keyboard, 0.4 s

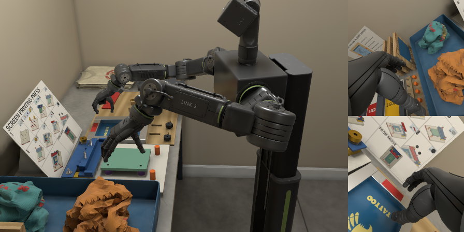R -336 845 1591, -1 100 0, -100 -1 -8, 53, tips 13 6 105, 20 72 105, 5 72 105, -8 34 55, -18 33 50. L -147 601 888, 0 100 0, 98 0 19, 81, tips 13 10 103, 18 -89 104, 3 -90 105, -11 -90 102, -24 -88 86. Base. Camera 962, -1 48 88, 100 2 0

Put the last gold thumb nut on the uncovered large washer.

R> d35 f1 w104 e3
